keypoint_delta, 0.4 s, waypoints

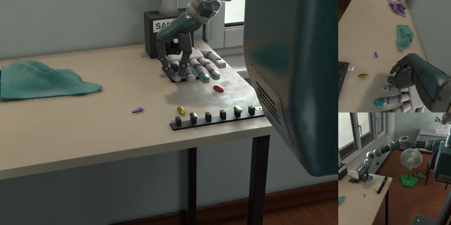R 3 458 1109, 2 100 0, -98 2 18, 5, tips 18 31 126, 21 55 126, 4 46 118, -9 33 68, -20 34 60. Base. Camera 534, -1 46 89, 100 2 0

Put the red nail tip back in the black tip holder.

R498500503497499497506499498t500500500i500500500r500500500l500500500 B500500500
